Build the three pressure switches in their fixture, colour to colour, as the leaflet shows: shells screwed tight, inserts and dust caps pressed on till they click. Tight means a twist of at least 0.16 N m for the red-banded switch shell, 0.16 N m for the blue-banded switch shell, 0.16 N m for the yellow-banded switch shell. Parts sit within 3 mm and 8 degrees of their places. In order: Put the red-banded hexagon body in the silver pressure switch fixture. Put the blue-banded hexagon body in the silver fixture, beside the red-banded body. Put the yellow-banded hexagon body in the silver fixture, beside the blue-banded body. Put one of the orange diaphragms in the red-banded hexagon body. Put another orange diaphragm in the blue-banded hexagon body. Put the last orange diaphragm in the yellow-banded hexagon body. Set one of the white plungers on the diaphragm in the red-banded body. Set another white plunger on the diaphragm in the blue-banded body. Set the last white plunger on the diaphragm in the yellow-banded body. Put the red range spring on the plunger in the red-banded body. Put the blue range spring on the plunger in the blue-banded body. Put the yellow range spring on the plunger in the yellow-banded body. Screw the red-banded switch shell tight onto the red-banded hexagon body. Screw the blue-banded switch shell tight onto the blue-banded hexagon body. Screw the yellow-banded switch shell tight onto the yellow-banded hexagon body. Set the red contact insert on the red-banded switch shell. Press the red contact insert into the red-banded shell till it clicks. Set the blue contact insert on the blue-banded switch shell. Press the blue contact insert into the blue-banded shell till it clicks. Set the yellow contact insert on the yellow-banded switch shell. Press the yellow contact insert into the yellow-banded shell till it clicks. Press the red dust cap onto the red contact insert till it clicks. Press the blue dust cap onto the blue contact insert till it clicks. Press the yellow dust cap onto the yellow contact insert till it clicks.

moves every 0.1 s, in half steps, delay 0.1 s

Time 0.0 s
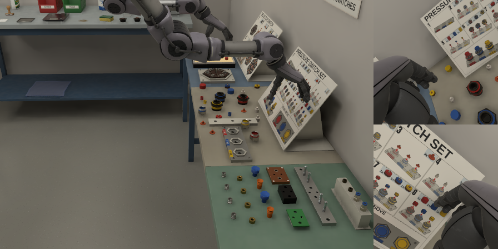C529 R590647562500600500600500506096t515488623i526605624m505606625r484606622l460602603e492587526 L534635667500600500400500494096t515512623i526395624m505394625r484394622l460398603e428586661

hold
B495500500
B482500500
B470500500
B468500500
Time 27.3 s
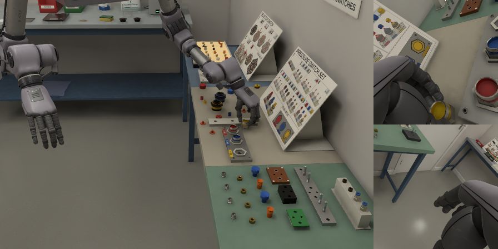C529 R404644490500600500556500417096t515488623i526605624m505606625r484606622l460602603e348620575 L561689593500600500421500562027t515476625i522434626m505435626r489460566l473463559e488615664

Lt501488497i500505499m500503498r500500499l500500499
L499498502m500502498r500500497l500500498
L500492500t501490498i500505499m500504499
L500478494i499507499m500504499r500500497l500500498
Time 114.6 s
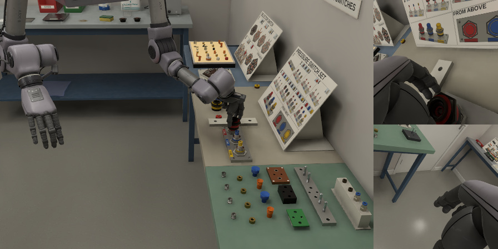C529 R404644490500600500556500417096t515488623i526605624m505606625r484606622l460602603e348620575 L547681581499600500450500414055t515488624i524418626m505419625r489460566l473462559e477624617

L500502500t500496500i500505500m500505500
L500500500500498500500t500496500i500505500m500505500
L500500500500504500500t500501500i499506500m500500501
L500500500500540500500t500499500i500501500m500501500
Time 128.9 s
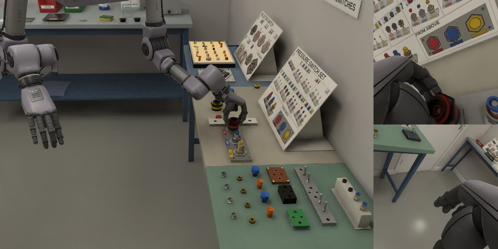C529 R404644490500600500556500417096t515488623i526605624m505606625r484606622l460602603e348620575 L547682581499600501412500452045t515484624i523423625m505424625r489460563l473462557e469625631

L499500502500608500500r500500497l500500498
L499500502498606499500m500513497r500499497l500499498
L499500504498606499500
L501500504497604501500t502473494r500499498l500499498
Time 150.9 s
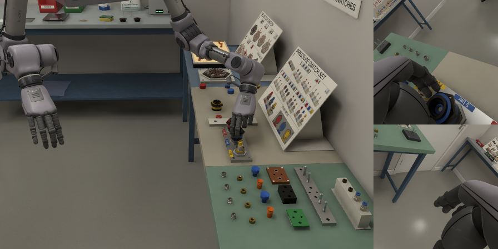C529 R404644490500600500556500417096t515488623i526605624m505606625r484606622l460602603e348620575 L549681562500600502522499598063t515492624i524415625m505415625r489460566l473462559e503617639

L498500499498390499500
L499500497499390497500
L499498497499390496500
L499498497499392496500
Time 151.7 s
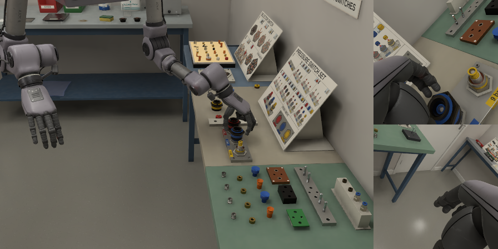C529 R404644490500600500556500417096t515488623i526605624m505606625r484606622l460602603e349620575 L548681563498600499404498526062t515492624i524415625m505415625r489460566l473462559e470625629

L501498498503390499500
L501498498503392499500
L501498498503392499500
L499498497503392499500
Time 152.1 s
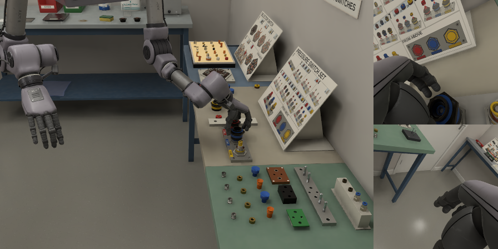C529 R404644490500600500556500417096t515488623i526605624m505606625r484606622l460602603e349620575 L548681562499600499421499439062t515492624i524415625m505415625r489460566l473462559e473623610

L501498498502392501500
L500498500502396501500
L502496501502434501500
hold
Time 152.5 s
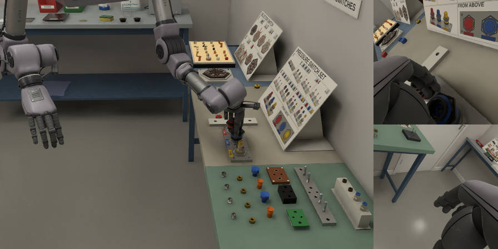C529 R404644490500600500556500417096t515488623i526605624m505606625r484606622l460602603e348620575 L548681562501600499478499403062t515492624i524415625m505415625r489460566l473462559e486617595

L497500501501496503500
L498500499
hold
Lt500499500i500502500m500502500
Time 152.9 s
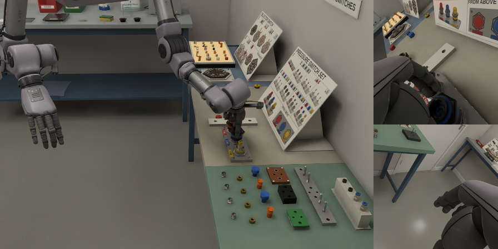C529 R404644490500600500556500417096t515488623i526605624m505606625r484606622l460602603e348620575 L548681562500600500488500401062t515492624i524415625m505415625r489460566l473462559e489615593

L500502500t500495500i500505500m500505500
L500504500500502500500
L500504500i500505500m500505500
L500506500500498500500t500496500i500505500m500505500
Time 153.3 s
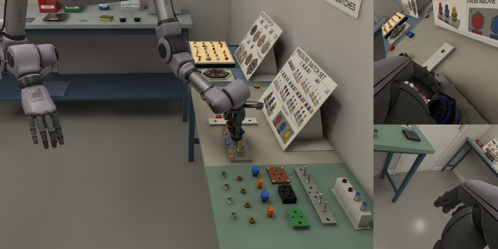C529 R404644490500600500556500417096t515488623i526605624m505606625r484606622l460602603e348620575 L548681562500600500487500401054t515488625i524419625m505419625r489460566l473462559e489615593

Lt500496500i500505500m500505500
L500500500500500500500t500496500i500505500m500505500
L500498500500500500500t500499500i500501500m500501500
L500500500500506500500t500490499i500504500m500504499r500499499l500500499
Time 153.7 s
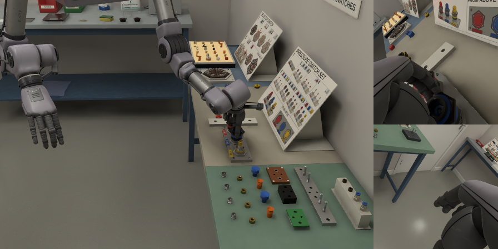C529 R404644490500600500556500417096t515488623i526605624m505606625r484606622l460602603e348620575 L548682562500600500488500401048t515486625i523423625m505423625r489460566l473462559e489615592

L501500498500544500500t501479497i499509499m500508498r500500497l500500497
L500500500500584500500t502473494i499513497m500512496
L497502501500606500500t502475494r500500497
L497502501500612500500t502474494i499516497m500515496r500500497l500500498
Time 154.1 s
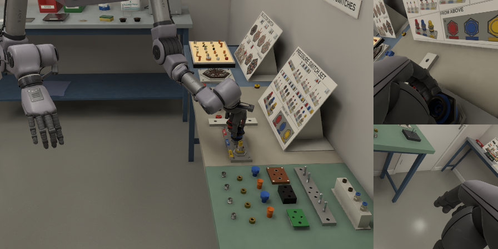C529 R404644490500600500556500417096t515488623i526605624m505606625r484606622l460602603e348620575 L548682562499600500450499414045t515483624i523423625m505424625r489460563l473462557e483619597

L500500500499612497500l500500498
L499500502499610497500r500500497l500500498
L497500501498612499500m500514496r500499497l500500498
L497500501498610499500
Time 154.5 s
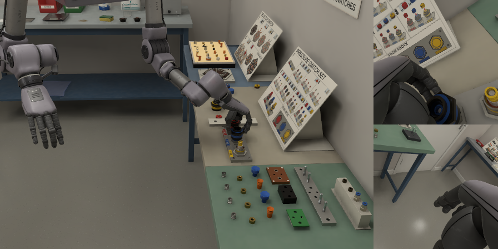C529 R404644490500600500556500417096t515488623i526605624m505606625r484606622l460602603e348620575 L548682562499600500402500478045t515484624i523424625m505424625r489460559l473462555e471624615

L499500502498610499500r500499498l500499498
L499500502498608499500
L499500502500610500500
L499500502499610502500i499515497r500499499l500499499
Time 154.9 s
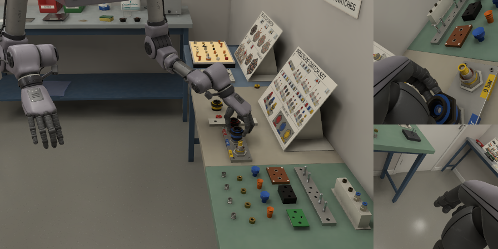C529 R404644490500600500556500417096t515488623i526605624m505606625r484606622l460602603e348620575 L549682562500600501417500556045t515484624i523424625m505424625r488459557l473462552e472625633

L499500502499610502500
L499500502499610502500
L499500502499612502500r500499499l500499499
L499500504499612504500
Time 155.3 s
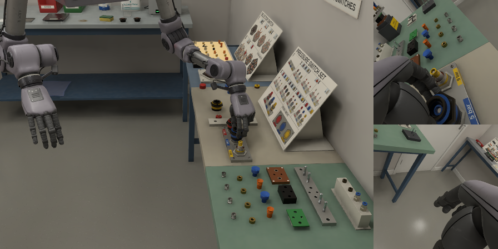C529 R404644490500600500556500417096t515488623i526605624m505606625r484606622l460602603e348620575 L548682562501600501484499599045t515484624i523424625m505424625r488458556l472461552e489621643

L501500504499612504500
L501500503499610502500
L501500503501612503500
L501500503501610503500
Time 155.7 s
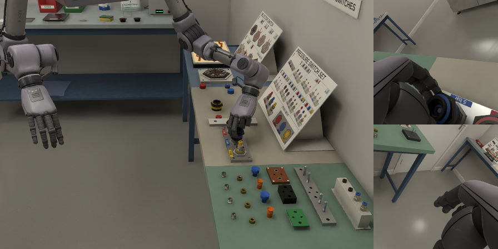C529 R404644490500600500556500417096t515488623i526605624m505606625r484606622l460602603e348620575 L548682562501600500561499579045t515484624i523424625m505424625r488457556l472460551e506617634

L501500503502610501500
L501500503502610501500
L501500503504610501500
L502500501504610499500
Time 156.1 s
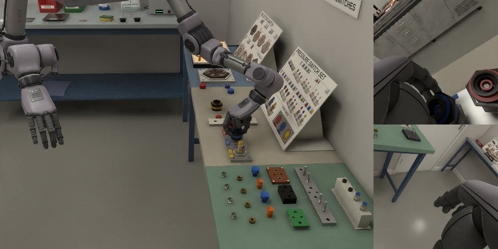C529 R404644490500600500556500417096t515488623i526605624m505606625r484606622l460602603e349620575 L548682562501600499598500520045t515484624i523424625m505424625r488457555l472460551e512612610

L500500500503610499500
L500500500503606499500
L500498500503566499500
L500498500503524499500
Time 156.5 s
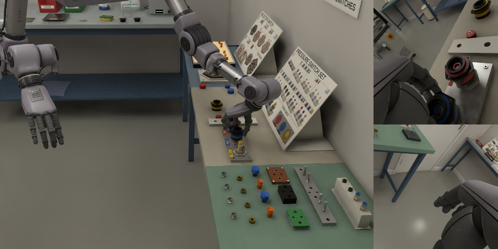C529 R404644490500600500556500417096t515488623i526605624m505606625r484606622l460602603e349620575 L548682562500600499583499444045t515484624i523424625m505424625r488457555l472460551e508606591

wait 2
Lt501480496i499511498m500510497
Lt500493499i500504499m500504499
Lt500501500i500499500m500499500
L500500500500502500500
Li500499500m500499500
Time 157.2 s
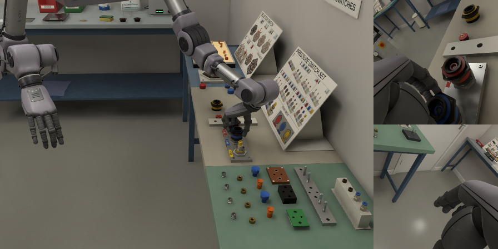C529 R404644490500600500556500417096t515488623i526605624m505606625r484606622l460602603e348620575 L548682562500600500576500436047t515485624i523423625m505424625r488457555l472460551e507606589

L500500500500492500500t500501500i500499500m500499500
L502498501500454500500t500503500i500497500m500497500
L502498501500414500500t500506500i501494500m500493500r500501503l500501502
L502498501500396500500t500506500i501494500m500491500r500501505l500501504
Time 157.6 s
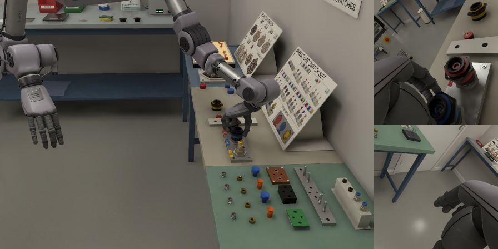C529 R404644490500600500556500417096t515488623i526605624m505606625r484606622l460602603e348620575 L548682562501600500585499447051t515487625i523421625m505421625r488457555l472460551e509606591

L500498500499392502500t500504500m500492500r500501505l500501504
L499496502497388501500t500501500m500498500r500501505l500501505
L499496502497390501500m500501500r500501505l500501504
L497498501497390501500r500501504l500501504
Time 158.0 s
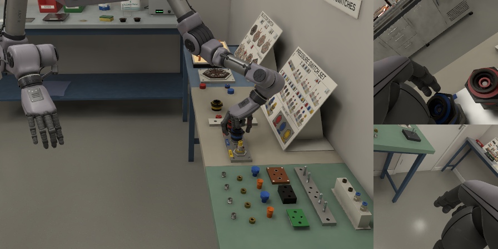C529 R404644490500600500556500417096t515488623i526605624m505606625r484606622l460602603e348620575 L549682562501600501597498523064t515492625i524415625m505412625r488458561l473461555e512612610

L500500500497390501500r500501503
L499500502497388501500m500501500
L497500501496392501500
L496500499496392499500
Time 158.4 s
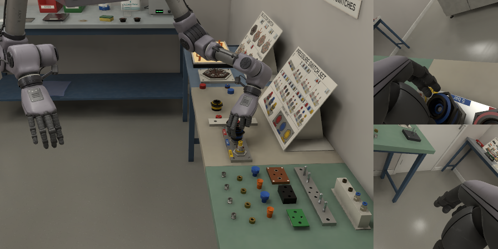C529 R404644490500600500556500417096t515488623i526605624m505606625r484606622l460602603e348620575 L549681562500600502550498587062t515492625i524415625m505414625r489460565l473462559e506616635

L498500499498388499500
L498500499498390499500
L499500497499390497500
L499498497499388496500
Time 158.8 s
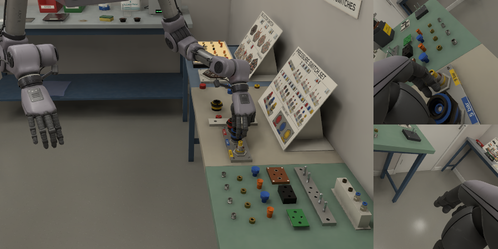C529 R404644490500600500556500417096t515488623i526605624m505606625r484606622l460602603e348620575 L548681563498600501472498596062t515492625i524415625m505415625r489460566l473462559e490621644

L499498497499388496500
L498500499501392496500
L499500497501390498500
L501500498501392498500
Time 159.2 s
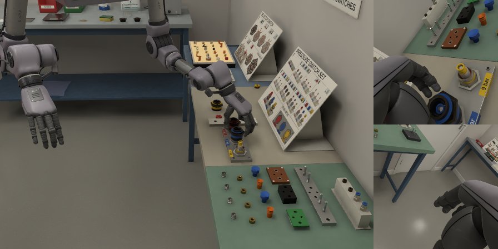C529 R404644490500600500556500417096t515488623i526605624m505606625r484606622l460602603e349620575 L548681563498600500411499545062t515492625i524415625m505415625r489460566l473462559e472625633

L501500498503390497500
L501498498503392497500
L499498497503392499500
L500498500502388501500
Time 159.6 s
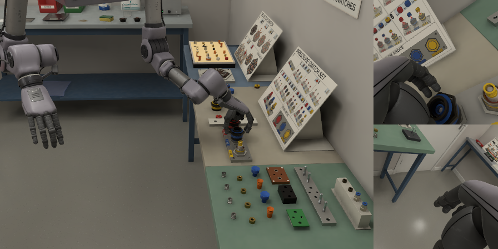C529 R404644490500600500556500417096t515488623i526605624m505606625r484606622l460602603e349620575 L548681562499600499406499467062t515492625i524415625m505415625r489460566l473462559e471624615

L501498498502390501500
L503498499503390499500
L502498501504398501500
L499496502504436501500
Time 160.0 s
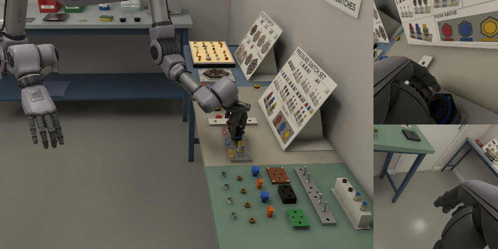C529 R404644490500600500556500417096t515488623i526605624m505606625r484606622l460602603e349620575 L548682562500600499460499408062t515492625i524415625m505415625r489460566l473462559e483619598

L500496500502478501500
hold
hold
hold
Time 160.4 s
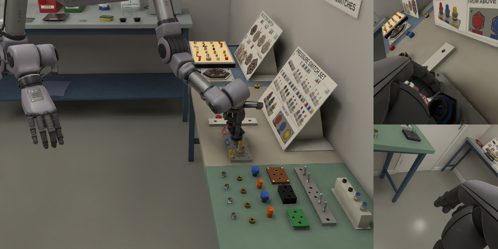C529 R404644490500600500556500417096t515488623i526605624m505606625r484606622l460602603e348620575 L548681562500600500488500401062t515492625i524415625m505415625r489460566l473462559e489615593

hold
L500502500t500497500i500504500m500504500
L500504500t500495500i500505500m500505500
L500506500500498500500i500505500m500505500
L500504500500496500500t500496500i500505500m500505500
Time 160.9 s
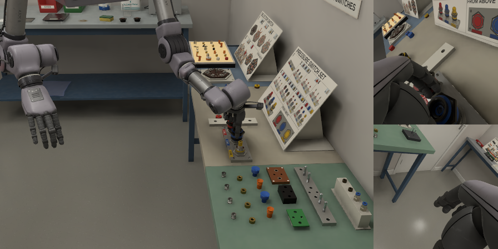C529 R404644490500600500556500417096t515488623i526605624m505606625r484606622l460602603e348620575 L548681562500600500487500401059t515491625i524417625m505417625r489460566l473462559e489615592

L500502500t500496500i500505500m500505500
Lt500496500i500505500m500505500
L500500500500498500500t500501500i500501500m500505500
L500500500500504500500t500496500i500502500m500502500
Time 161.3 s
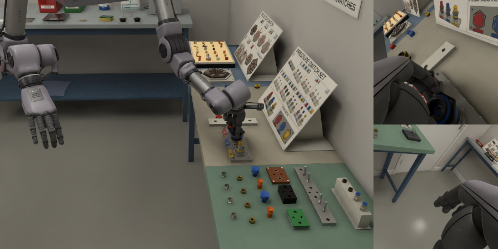C529 R404644490500600500556500417096t515488623i526605624m505606625r484606622l460602603e348620575 L548682562500600500489500401048t515486625i523423625m505423625r489460566l473462559e489615592

L501502498500544500500t501485498i500506499m500506498r500500498l500500498
L498502499500586500500t502474495i499511498m500510497r500500497
L496502501500606500500t501474494i499513497m500512496l500500497
L498500499500608500500t501474494i499515497m500514496r500500497
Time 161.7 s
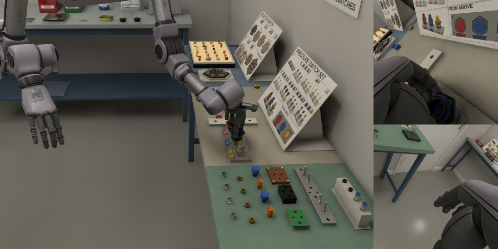C529 R404644490500600500556500417096t515488623i526605624m505606625r484606622l460602603e348620575 L549682562500600500468500405046t515485625i523423625m505424625r489460565l473462558e483618597

L500500500500610500500i499516497r500500497l500500498
L499500502498612499500l500500498
L499502502498612499500r500500497l500500498
L497500501498610499500
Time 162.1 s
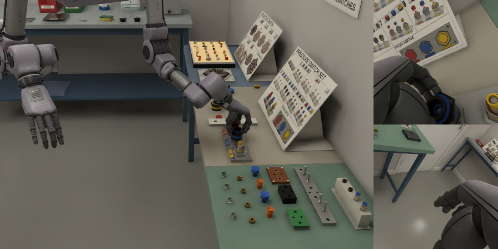C529 R404644490500600500556500417096t515488623i526605624m505606625r484606622l460602603e348620575 L549682562499600500406499467045t515484624i523424625m505424625r489460561l473462555e471624614

L497500501498610499500t502474494r500499497l500499498
L499502504498612499500
L499500504498612499500
L499500502497610501500r500499499l500499498
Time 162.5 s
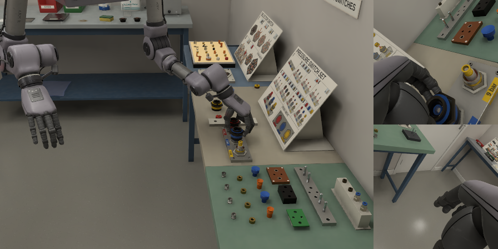C529 R404644490500600500556500417096t515488623i526605624m505606625r484606622l460602603e348620575 L549682562500600501411499546045t515484624i523424625m505424625r488459557l473461553e472625632

L499502502499610502500
L499500502499610502500
L499500504499610502500r500499499l500499499
L501500504499610502500
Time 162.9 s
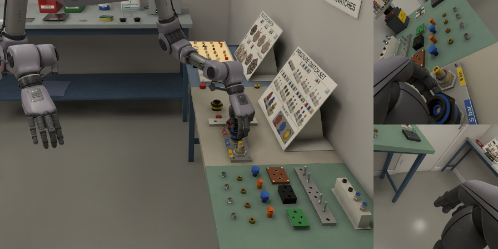C529 R404644490500600500556500417096t515488623i526605624m505606625r484606622l460602603e348620575 L548682562501600501474499596045t515484624i523424625m505424625r488458556l472460551e489621643

L501500503499612502500
L501500503501610503500
L501500503501612503500
L501500503501612503500
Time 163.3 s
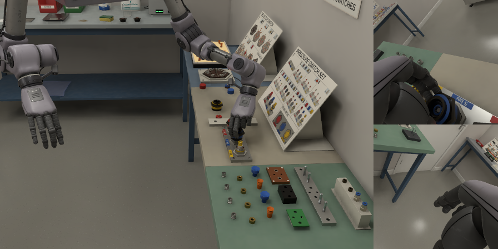C529 R404644490500600500556500417096t515488623i526605624m505606625r484606622l460602603e348620575 L548682562502600500552499586045t515483624i523424625m505424625r488457556l472460551e506617635

L501500503501612503500
L502500501502610501500
L502500501502612501500
L502500501504612499500
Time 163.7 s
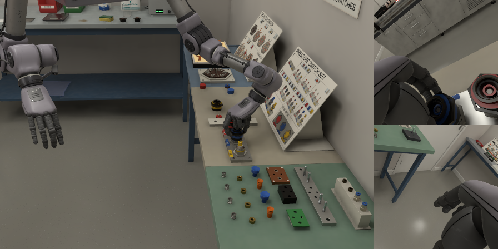C529 R404644490500600500556500417096t515488623i526605624m505606625r484606622l460602603e349620575 L548683562501600499598499521045t515483624i523424625m505424625r488457556l472460551e512612610

L502500501504612499500
L500500500503606499500
L500498500503566499500
L500498500503524499500
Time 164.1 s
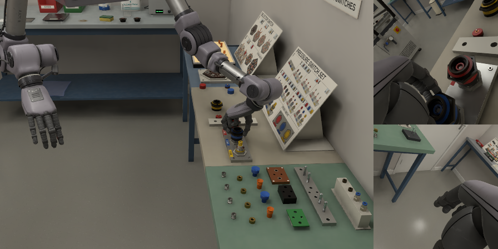C529 R404644490500600500556500417096t515488623i526605624m505606625r484606622l460602603e349620575 L548683562500600499587500451045t515483624i523424625m505424625r488457556l472460551e509606590

hold
hold
L500500500500498500500t502480496i499511498m500511497
Lt501493499i500504499m500504499
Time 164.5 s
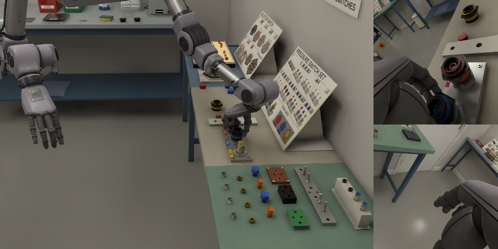C529 R404644490500600500556500417096t515488623i526605624m505606625r484606622l460602603e348620575 L548683562500600500576500435045t515484624i523424625m505424625r488457556l472460551e507606589

L500500500500500500500t500501500i500499500m500499500
L501500498500504500500
Li500499500m500499500
L500500500500492500500t500501500i500499500m500499500
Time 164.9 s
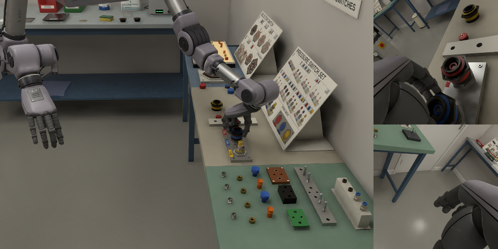C529 R404644490500600500556500417096t515488623i526605624m505606625r484606622l460602603e348620575 L548683562500600500576500435048t515486624i523423625m505423625r488457556l472460551e507606589

L502498501500452500500t500503500i500497500m500497500
L502498501500412500500t500507500i501494500m500493500r500501503l500501502
L501496503500394500500i501493500m500492500r500502506l501502505
L499498502499390502500t500504500i500496500m500493499r500503507l501503506
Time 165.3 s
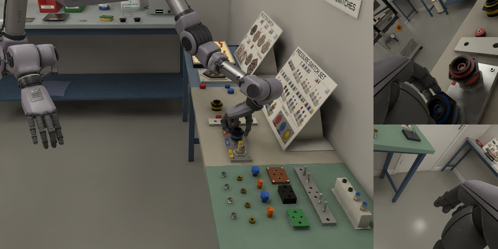C529 R404644490500600500556500417096t515488623i526605624m505606625r484606622l460602603e348620575 L549682562501600500593499462055t515489624i524419625m505418626r488458556l472460551e510606593

L499498502499390502500t500501500m500497500r500501506l500502505
L499496502497390501500m500501500r500500504l500500504
L497498501497390501500r500500503l500500503
L497500501497388501500t500499500
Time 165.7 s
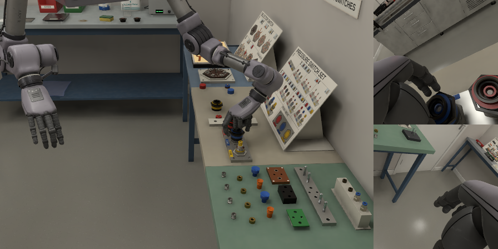C529 R404644490500600500556500417096t515488623i526605624m505606625r484606622l460602603e348620575 L549682562501600501591498541064t515492624i524415625m505413625r489460564l473463557e511613616

L498500499497390501500
L497500501496390501500
L497502501496392499500
L497502501498392499500
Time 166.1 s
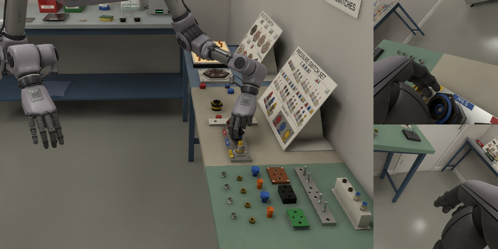C529 R404644490500600500556500417096t515488623i526605624m505606625r484606622l460602603e348620575 L549681562500600502541498591062t515492624i524415625m505415625r489460566l473463559e503617639

L498500499498390499500
L498498499499392497500
L498500499499392497500
L499500497501390496500
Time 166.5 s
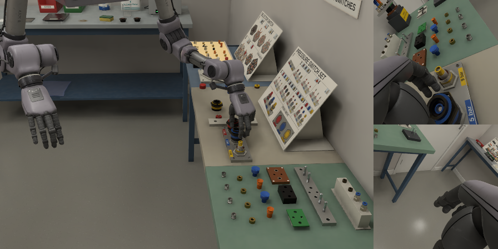C529 R404644490500600500556500417096t515488623i526605624m505606625r484606622l460602603e348620575 L548682562498600500453499588062t515492624i524415625m505415625r489460566l473463559e484622643

L498500499501390496500
L499500497501390496500
L501500498503392499500
L501500498503390499500
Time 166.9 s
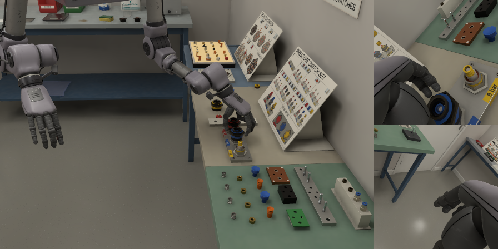C529 R404644490500600500556500417096t515488623i526605624m505606625r484606622l460602603e349620575 L548682563499600500403499526062t515492624i524415625m505415625r489460566l473463559e470625629

L501500498503388499500
L498500499503388499500
L500498500503392499500
L500498500503392499500
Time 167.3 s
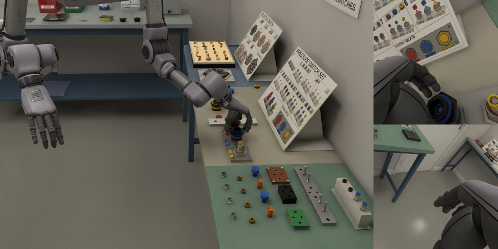C529 R404644490500600500556500417096t515488623i526605624m505606625r484606622l460602603e349620575 L548682562499600499415498447062t515492624i524415625m505415625r489460566l473463559e473623610

L500498500502388501500
L500498500504398501500
L502496501504436501500
hold
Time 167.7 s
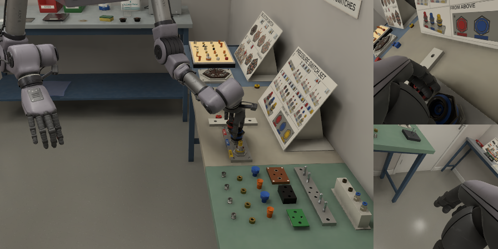C529 R404644490500600500556500417096t515488623i526605624m505606625r484606622l460602603e348620575 L548682562501600499478499402062t515492624i524415625m505415625r489460566l473463559e486617594

hold
hold
L500502500t500498500i500502500m500502500
L500504500500502500500t500495500i499506500m500505500
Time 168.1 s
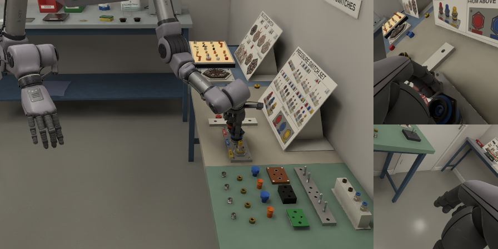C529 R404644490500600500556500417096t515488623i526605624m505606625r484606622l460602603e348620575 L548681562500600500488500401062t515492624i524415625m505415625r489460566l473463559e489615592

L500506500500500500500m500505500
L500506500500496500500t500495500i499505500m500505500
L500502500t500496500i500505500m500505500
L500500500500498500500t500496500i500505500m500505500
